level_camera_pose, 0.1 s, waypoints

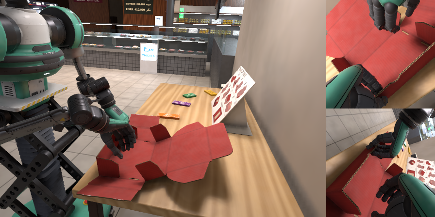R -119 390 549, 41 91 -8, 15 2 99, 27, tips 15 26 124, 21 68 125, 4 68 125, -12 68 122, -27 70 109. L -178 438 706, -19 98 5, -95 -19 24, 0, tips 15 -40 123, 17 -53 124, 5 -52 124, -13 -49 122, -28 -50 109. Base. Camera 487, 2 39 92, 100 -4 0
R470597387541591492515502599027t500500500i500500500m500500500r500500500l500500500 L455610427481598505405481524000t500500500i500500500m500500500r500500500l500500500 B500500500

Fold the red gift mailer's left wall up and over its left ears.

R474588385535594496513499599030t500498500i500502500m500502500r500502500l500502500 L456610427481598505405480524000t502472486i503516492m500507497r501505497l500499500
